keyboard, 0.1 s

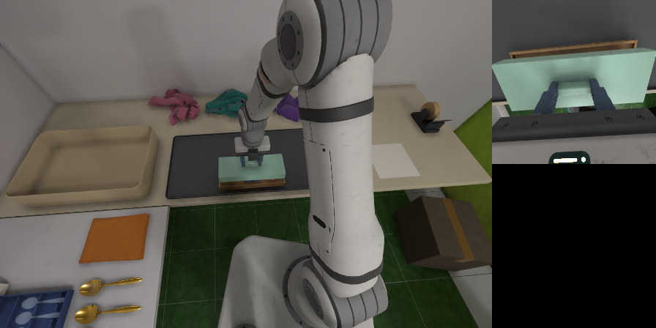R 20 655 445, 0 100 0, 100 0 8, 49. Camera 1559, 0 83 56, 100 0 0

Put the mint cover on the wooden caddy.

> f3 w1 k1 x10
